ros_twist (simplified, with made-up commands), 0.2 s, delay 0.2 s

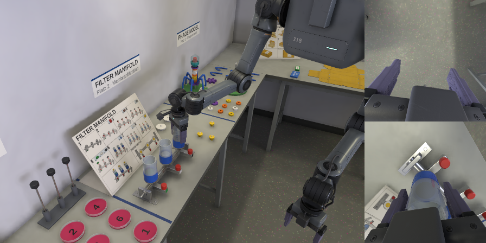R 461 -360 126, 0 0 -100, 17 99 0, 71. L 438 275 61, 0 0 -100, 0 -100 0, 94. Base. Camera 1116 437 904, -54 -63 -56, -76 65 0

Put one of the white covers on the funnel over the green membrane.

right_twist: {linear: {x: 0.000, y: 0.000, z: 0.032}, angular: {x: 0.00, y: 0.00, z: 1.09}}
right_gripper: {position: 0.071}
left_twist: {linear: {x: 0.000, y: 0.000, z: 0.000}, angular: {x: 0.00, y: 0.00, z: 0.00}}
left_gripper: {position: 0.094}
cmd_vel: {linear: {x: 0.000, y: 0.000}, angular: {z: 0.00}}
